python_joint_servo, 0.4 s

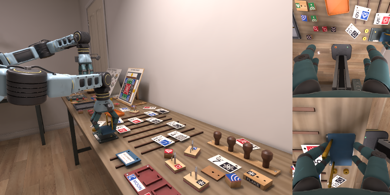R joints 71 53 -77 92 -102 88 37, 507 -277 57, 0 0 -100, -100 -1 0, 53, tips 19 -34 131, 19 35 131, -19 34 131, -19 -34 131. L joints 107 10 -91 68 -75 98 -30, 511 8 262, 0 0 -100, 0 -100 0, 112, tips 19 66 131, 19 -66 131, -19 -66 131, -19 66 131. Torso joints 713. Base. Camera 278 -1012 357, 51 83 -22, 85 -53 -4
right.servo_j([1.234, 0.933, -1.345, 1.612, -1.775, 1.533, 0.652])
right.gripper.move(0.053)
right.move_thumb(0.019, -0.034, 0.131)
right.move_index(0.019, 0.035, 0.131)
right.move_middle(-0.019, 0.034, 0.131)
right.move_ring(-0.019, -0.034, 0.131)
left.servo_j([1.876, 0.167, -1.589, 1.190, -1.303, 1.712, -0.531])
left.gripper.move(0.112)
left.move_thumb(0.019, 0.066, 0.131)
left.move_index(0.019, -0.066, 0.131)
left.move_middle(-0.019, -0.066, 0.131)
left.move_ring(-0.019, 0.066, 0.131)
torso.move(0.713)
base.move(0.000, 0.000, 0.000)

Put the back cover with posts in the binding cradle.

right.servo_j([1.233, 0.857, -1.384, 1.597, -1.795, 1.505, 0.737])
right.gripper.move(0.038)
right.move_thumb(0.019, -0.025, 0.129)
right.move_index(0.019, 0.020, 0.129)
right.move_middle(-0.019, 0.019, 0.128)
right.move_ring(-0.019, -0.021, 0.129)
left.servo_j([1.877, 0.167, -1.589, 1.192, -1.303, 1.712, -0.530])
